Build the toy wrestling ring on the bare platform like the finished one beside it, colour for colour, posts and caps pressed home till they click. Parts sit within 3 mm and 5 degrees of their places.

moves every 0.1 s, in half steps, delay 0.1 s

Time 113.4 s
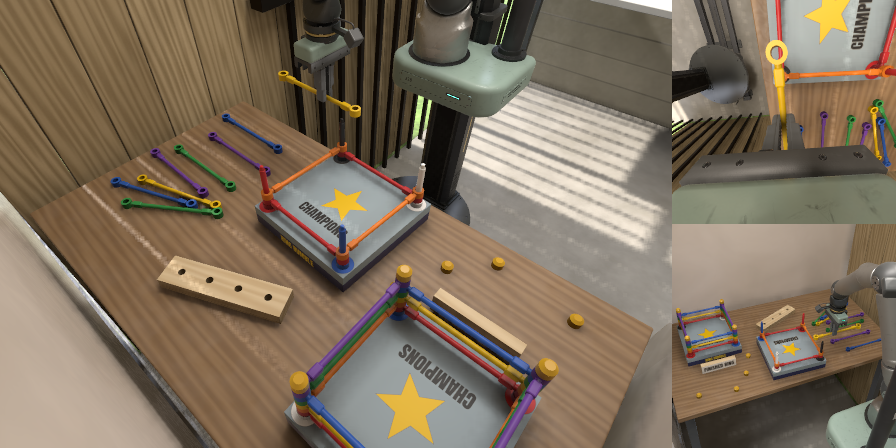C548 R494617443500600501432500427007e547502491

R589498410500504498500
R589498412498504500500
R585498414
R571504430500502500500
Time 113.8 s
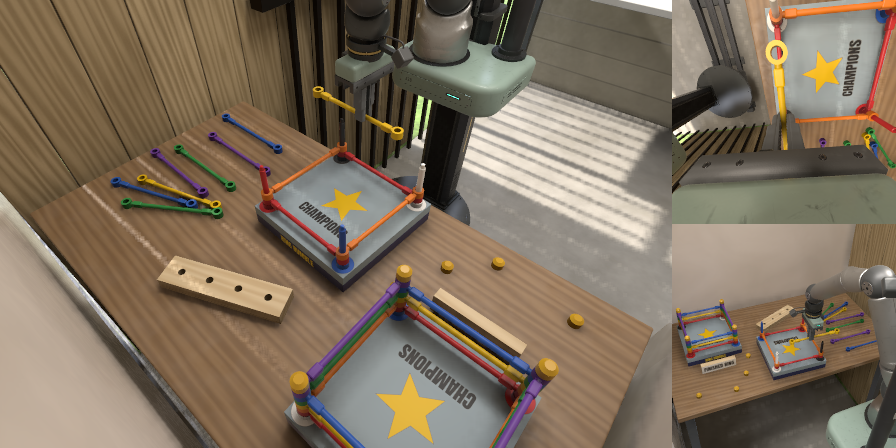C548 R514616423500600500430500429007e554504485

R551514448
R527528473
R509536493
R500526500
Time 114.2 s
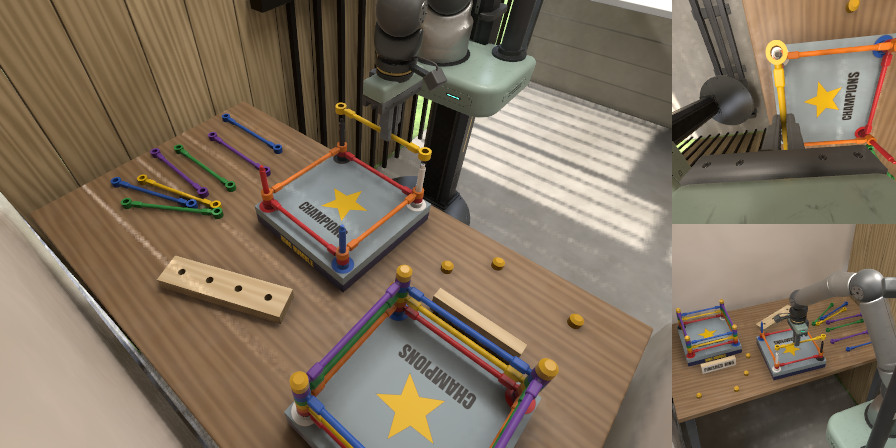C548 R524620414500600501429500429007e557507478

hold
hold
R498498500500502500500
hold
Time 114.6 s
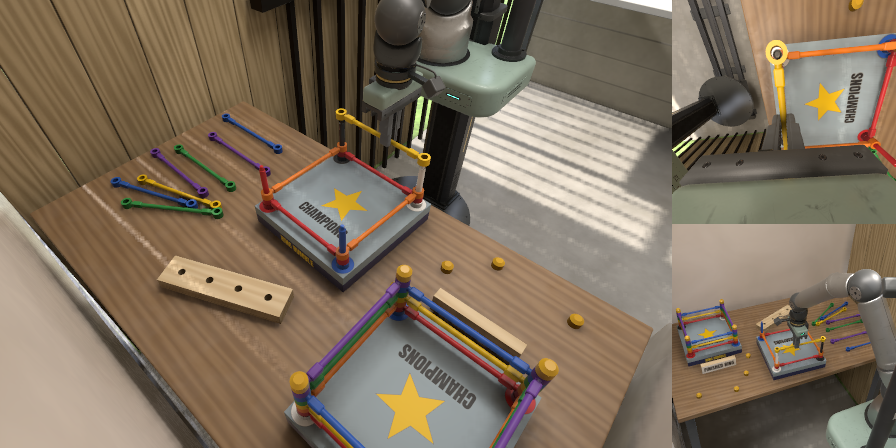C548 R524623414500600500429500429007e557508476

R500500500
hold
R500508502
R500516502502498498500
R502520500
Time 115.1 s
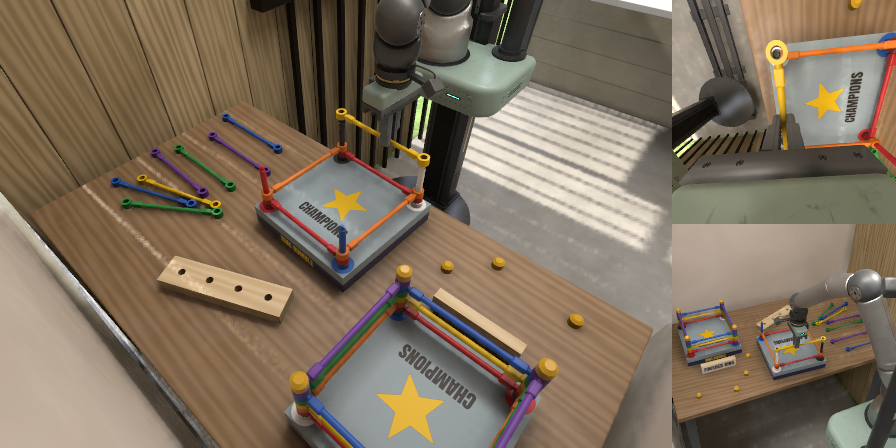C548 R524623414500600500429500430007e557508476

R500520500500500500500
R500528500
R500540500
R500550500
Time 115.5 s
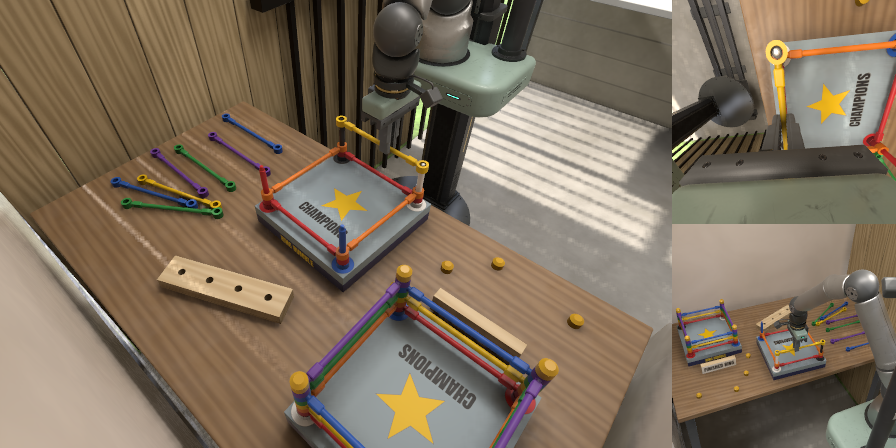C548 R524628414501600501429501429007e556510473

R500550500
R500540500
R500526500
R500512500
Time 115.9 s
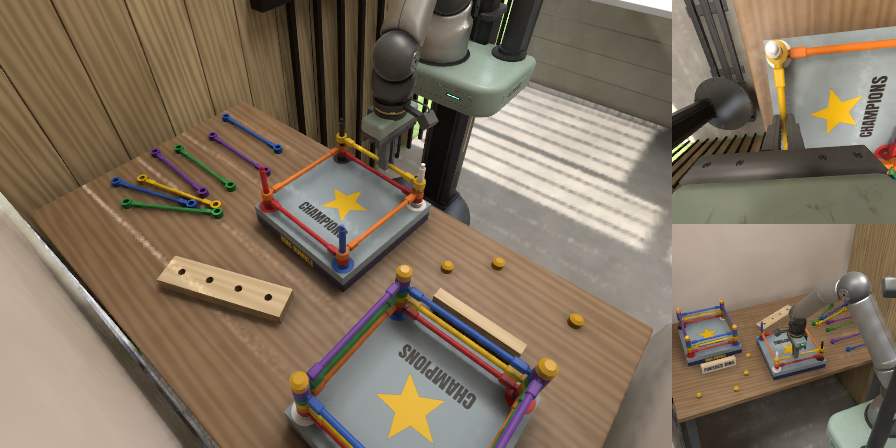C548 R524639414501600501429501429007e554514468

R500504500
hold
hold
R500500500500500500512
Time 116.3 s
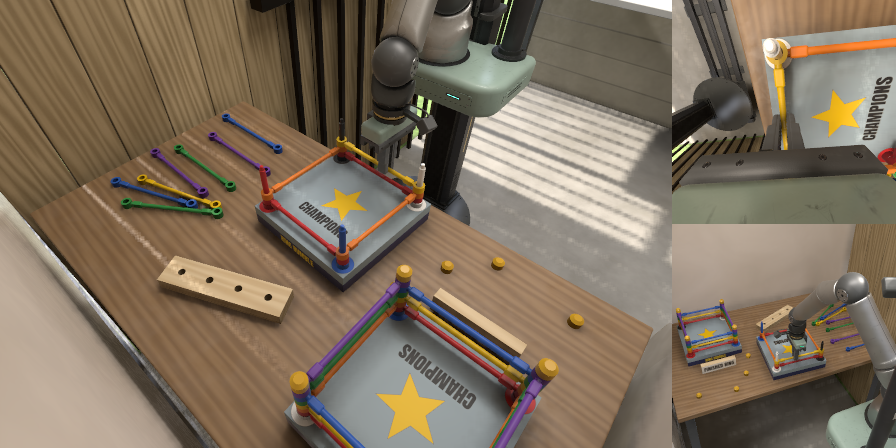C548 R524640414501600501429501429007e554515467

hold
hold
hold
R500494500
R500472500
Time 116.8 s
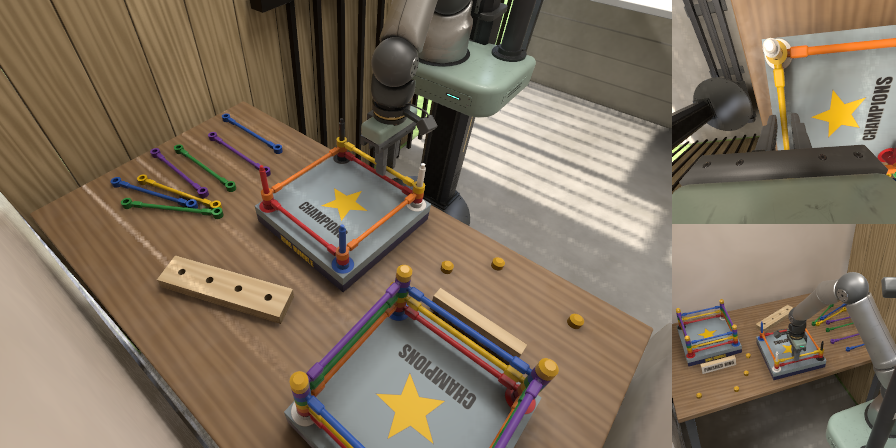C548 R524640414501600501429501429019e554515467

R500450500e503476530
R500440500
R496442500500500500494
R482460502500498500500
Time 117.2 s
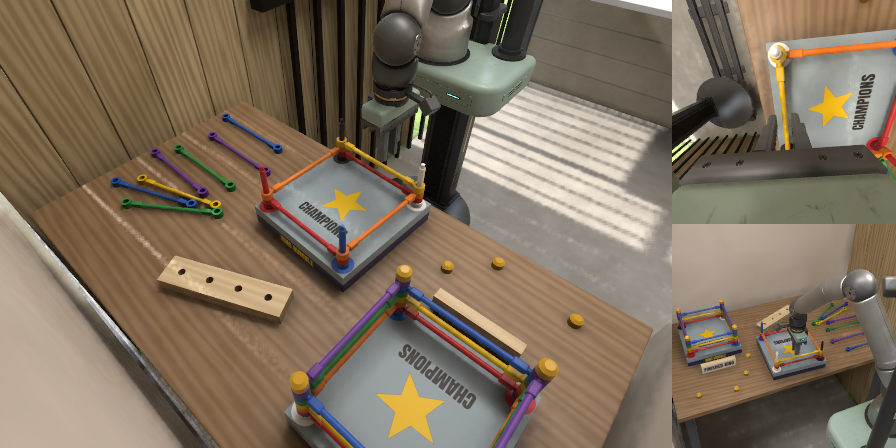C548 R524629414501600501429501429019e555510472

R458482503500496502500
R422506503501494506500
R394522506501492506500
R376530508499490506500
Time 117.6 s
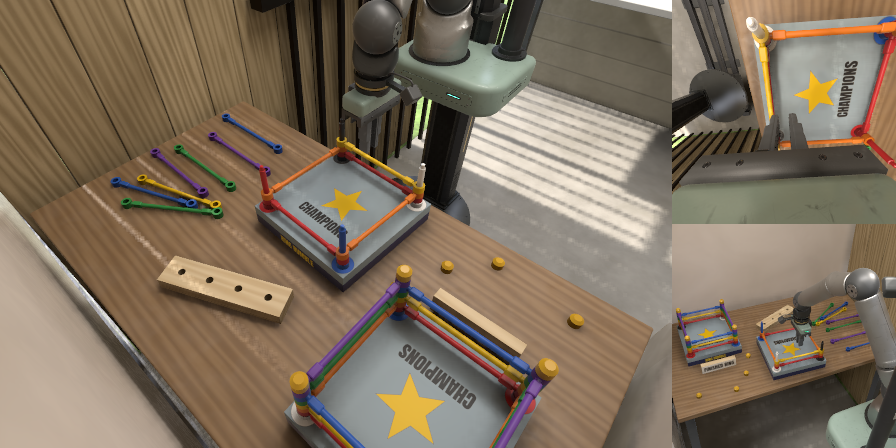C548 R511627415498600501432499427013e552510473

R374532508499490508500
R374532508499490510500
R376532508499490508500
R376530510501490508500
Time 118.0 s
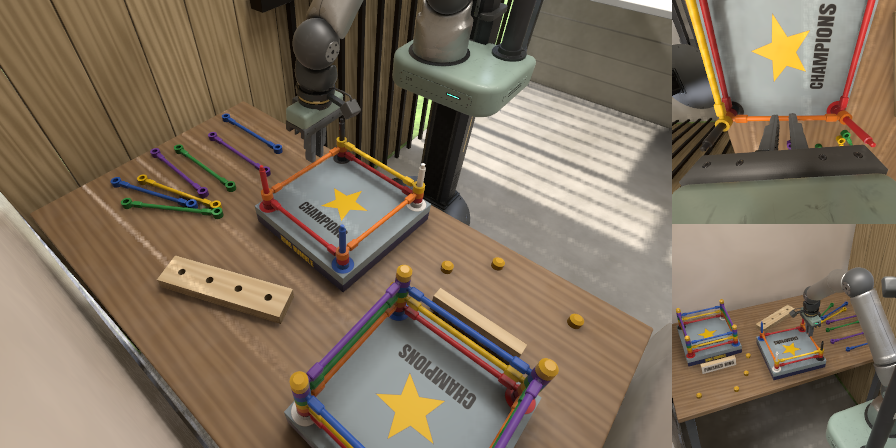C548 R483634417492600500438495422013e539518468

R374530508501490508500
R376530508499488508500
R376530508499488510500
R376530508501490510500
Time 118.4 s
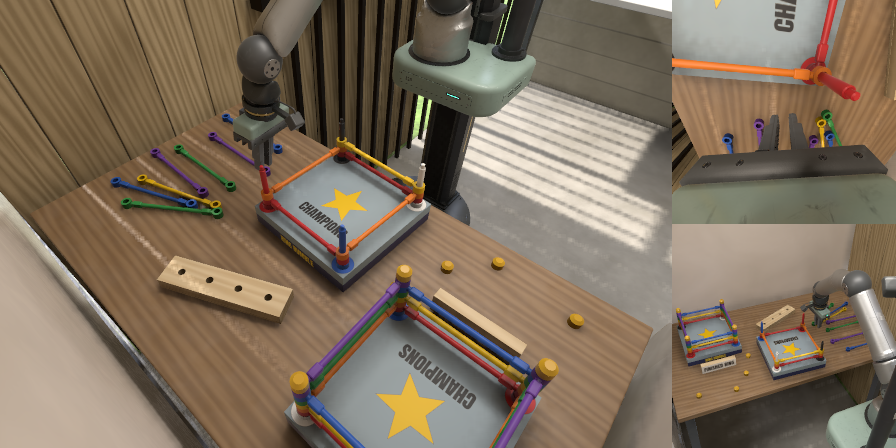C548 R456641419487599499445492417013e523529465

R376532506501490508500
R374532508499490508500
R376530508499490508500
R384528505501490510500
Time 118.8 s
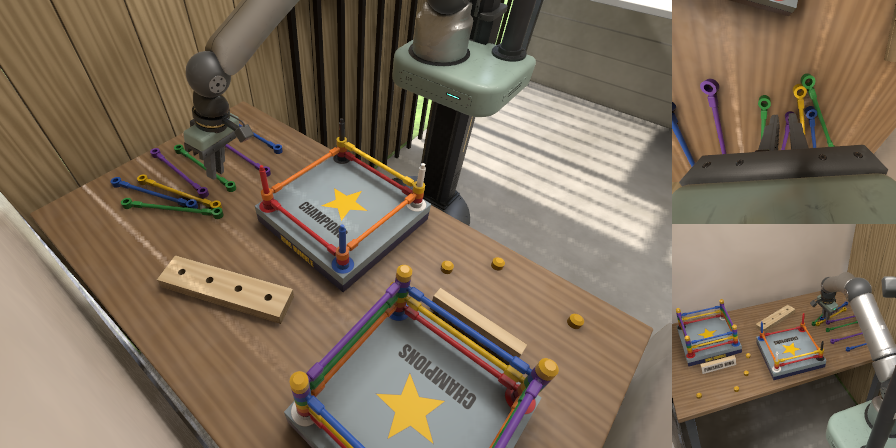C548 R428648420481598499452490413013e508545465

R396528504501492508500
R428532502501494506500
R460534500
R486520498
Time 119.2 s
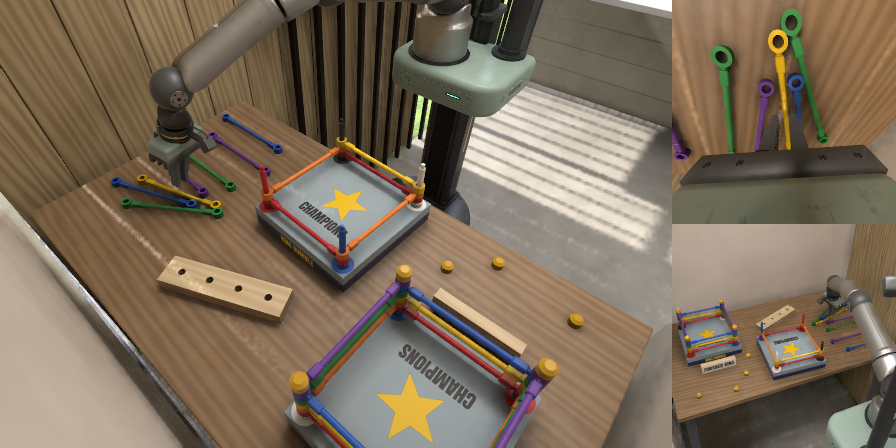C548 R409654422477597499457489410013e495565467

R496508498
hold
hold
hold
R498512500
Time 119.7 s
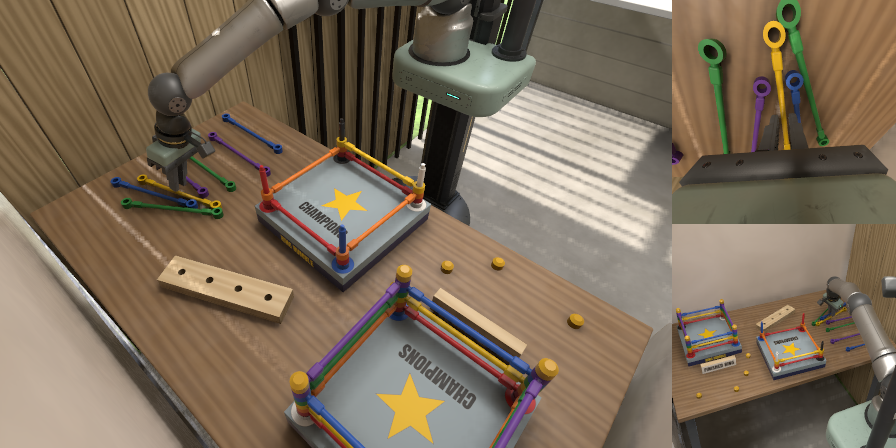C548 R407656421476597498457488410013e494570467

R496524500
R494528501
R494522499
R496514500
